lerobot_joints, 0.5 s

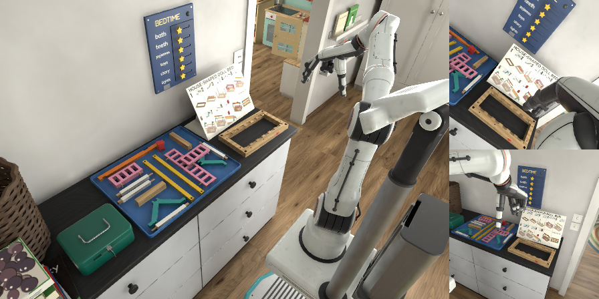R joints 68 -3 83 2 103 -99, 346 -367 466, 0 0 -100, 100 0 0, 136, tips 21 -16 175, 33 148 177, 9 149 178, -14 57 94, -31 55 85. Torso joints 571. Base. Camera -68 717 1086, 48 -57 -67, -75 -66 2
{"j1.pos": 68.4, "j2.pos": -3.0, "j3.pos": 82.9, "j4.pos": 1.8, "j5.pos": 103.4, "j6.pos": -99.0, "grip.pos": 100, "thumb_x.pos": 21.4, "thumb_y.pos": -15.8, "thumb_z.pos": 175.2, "index_x.pos": 33.4, "index_y.pos": 148.3, "index_z.pos": 177.1, "middle_x.pos": 8.8, "middle_y.pos": 149.1, "middle_z.pos": 178.0, "ring_x.pos": -14.0, "ring_y.pos": 56.8, "ring_z.pos": 93.8, "little_x.pos": -30.5, "little_y.pos": 55.4, "little_z.pos": 85.0, "t1.pos": 570.6, "forward.pos": 0.0, "left.pos": 0.0, "turn_left.pos": 0.0}

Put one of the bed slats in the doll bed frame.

{"j1.pos": 65.8, "j2.pos": -4.3, "j3.pos": 85.1, "j4.pos": 1.5, "j5.pos": 101.1, "j6.pos": -96.1, "grip.pos": 97, "thumb_x.pos": 21.4, "thumb_y.pos": -9.3, "thumb_z.pos": 176.2, "index_x.pos": 33.4, "index_y.pos": 138.8, "index_z.pos": 178.1, "middle_x.pos": 8.8, "middle_y.pos": 142.6, "middle_z.pos": 177.9, "ring_x.pos": -14.4, "ring_y.pos": 56.6, "ring_z.pos": 93.6, "little_x.pos": -30.3, "little_y.pos": 55.0, "little_z.pos": 85.1, "t1.pos": 570.6, "forward.pos": 0.0, "left.pos": 0.0, "turn_left.pos": 0.0}
